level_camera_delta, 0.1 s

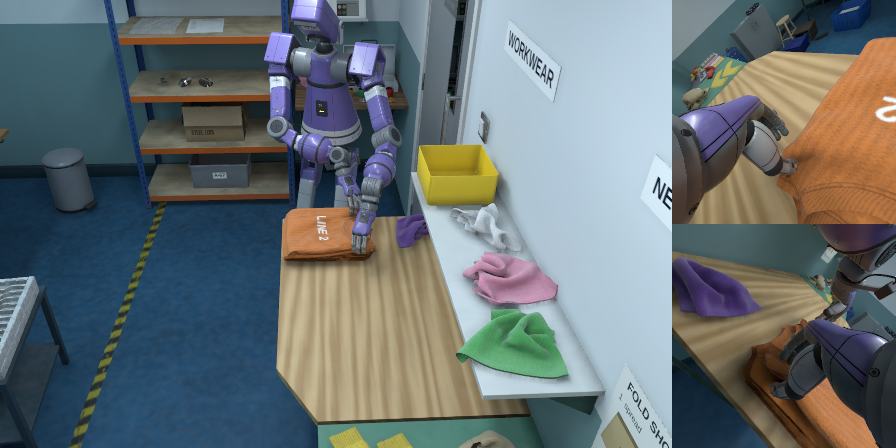R 81 1285 2018, 3 100 -9, 38 -9 -92, 40, tips 15 19 124, 21 74 125, 4 74 125, -12 75 122. L 94 1284 1761, 1 100 3, 31 -3 95, 40, tips 15 -19 124, 21 -74 125, 4 -75 125, -13 -75 121. Base. Camera 2141, 0 56 83, 100 -1 0

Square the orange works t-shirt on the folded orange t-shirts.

R500493502500500500501t500500500i500500500m500500500r500501499 L501493499499500500500t500500500i500501500m500500500r500500500 B500500500
